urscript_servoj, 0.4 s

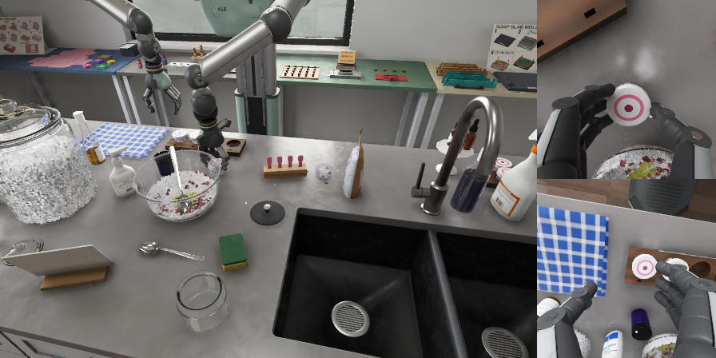R joints 101 52 -119 127 -70 -7 60, 398 -243 1057, 0 0 -100, -22 98 0, 78, tips 0 -50 145, 23 46 147, 0 46 147, -23 47 147. L joints 80 0 -110 55 -71 6 28, 574 21 955, -7 2 -100, 49 87 -1, 54, tips 0 39 144, 23 -24 146, 0 -32 146, -23 -23 147. Torso joints 925. Base. Camera 1437 415 1597, -77 -18 -62, -21 98 -3
servoj([1.7561, 0.9021, -2.0723, 2.2251, -1.2139, -0.1252, 1.0482]) # right
rq_move(97) # right
set_thumb([0.000, -0.050, 0.145]) # right
set_index([0.023, 0.046, 0.147]) # right
set_middle([0.000, 0.046, 0.147]) # right
set_ring([-0.023, 0.047, 0.147]) # right
servoj([1.4020, 0.0086, -1.9248, 0.9631, -1.2337, 0.1001, 0.4840]) # left
rq_move(146) # left
set_thumb([0.000, 0.039, 0.144]) # left
set_index([0.023, -0.024, 0.146]) # left
set_middle([0.000, -0.032, 0.146]) # left
set_ring([-0.023, -0.023, 0.147]) # left
set_torso([0.925])
set_base([0.000, 0.000, 0.0000])

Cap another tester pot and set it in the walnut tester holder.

rq_move(96) # right
set_thumb([0.000, -0.049, 0.145]) # right
set_middle([0.000, 0.047, 0.147]) # right
set_ring([-0.023, 0.046, 0.147]) # right
servoj([1.4025, 0.0125, -1.9247, 0.9668, -1.2337, 0.0988, 0.4833]) # left
rq_move(176) # left
set_thumb([0.000, 0.006, 0.136]) # left
set_index([0.023, -0.005, 0.140]) # left
set_middle([0.000, -0.015, 0.142]) # left
set_ring([-0.023, -0.005, 0.141]) # left
set_base([0.000, 0.000, 0.0003])
